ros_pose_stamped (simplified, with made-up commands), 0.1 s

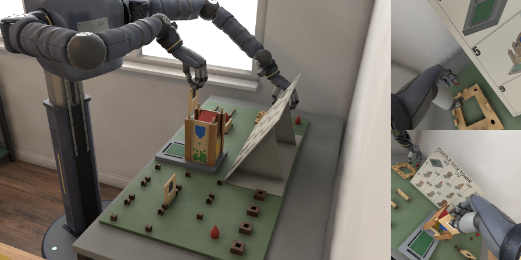R 438 144 291, 4 2 -100, 87 48 4, 1, tips 15 40 124, 21 57 125, 4 55 125, -13 51 122, -28 53 109. L 548 585 87, 2 0 -100, -95 -33 -2, 40, tips 15 -19 124, 21 -74 125, 4 -75 125, -12 -75 122, -27 -77 109. Base. Camera 1214 -785 784, -56 68 -48, 76 65 2
right_pose: {position: {x: 0.4379, y: 0.1436, z: 0.2911}, orientation: {x: 0.508, y: 0.861, z: 0.019, w: 0.009}}
right_gripper: {position: 0.0012}
right_thumb: {thumb_x: 0.0152, thumb_y: 0.0398, thumb_z: 0.1243}
right_index: {index_x: 0.0209, index_y: 0.0573, index_z: 0.1254}
right_middle: {middle_x: 0.0042, middle_y: 0.0547, middle_z: 0.1252}
right_ring: {ring_x: -0.0130, ring_y: 0.0512, ring_z: 0.1215}
right_little: {little_x: -0.0280, little_y: 0.0530, little_z: 0.1094}
left_pose: {position: {x: 0.5478, y: 0.5853, z: 0.0873}, orientation: {x: -0.814, y: 0.581, z: -0.007, w: 0.007}}
left_gripper: {position: 0.0400}
left_thumb: {thumb_x: 0.0149, thumb_y: -0.0192, thumb_z: 0.1241}
left_index: {index_x: 0.0206, index_y: -0.0738, index_z: 0.1253}
left_middle: {middle_x: 0.0038, middle_y: -0.0746, middle_z: 0.1253}
left_ring: {ring_x: -0.0124, ring_y: -0.0751, ring_z: 0.1217}
left_little: {little_x: -0.0274, little_y: -0.0773, little_z: 0.1094}
base: {forward: 0.0000, left: 0.0000, turn_left: 0.000}

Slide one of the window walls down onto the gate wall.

right_pose: {position: {x: 0.4380, y: 0.1439, z: 0.2829}, orientation: {x: 0.505, y: 0.863, z: 0.018, w: 0.009}}
right_gripper: {position: 0.0000}
right_thumb: {thumb_x: 0.0146, thumb_y: 0.0541, thumb_z: 0.1192}
right_index: {index_x: 0.0204, index_y: 0.0486, index_z: 0.1223}
right_middle: {middle_x: 0.0044, middle_y: 0.0518, middle_z: 0.1235}
right_ring: {ring_x: -0.0121, ring_y: 0.0487, ring_z: 0.1205}
right_little: {little_x: -0.0279, little_y: 0.0530, little_z: 0.1094}
left_pose: {position: {x: 0.5478, y: 0.5855, z: 0.0872}, orientation: {x: -0.814, y: 0.581, z: -0.007, w: 0.007}}
left_gripper: {position: 0.0398}
left_thumb: {thumb_x: 0.0150, thumb_y: -0.0189, thumb_z: 0.1241}
left_index: {index_x: 0.0205, index_y: -0.0740, index_z: 0.1253}
left_middle: {middle_x: 0.0038, middle_y: -0.0744, middle_z: 0.1245}
left_ring: {ring_x: -0.0124, ring_y: -0.0749, ring_z: 0.1216}
left_little: {little_x: -0.0274, little_y: -0.0772, little_z: 0.1094}
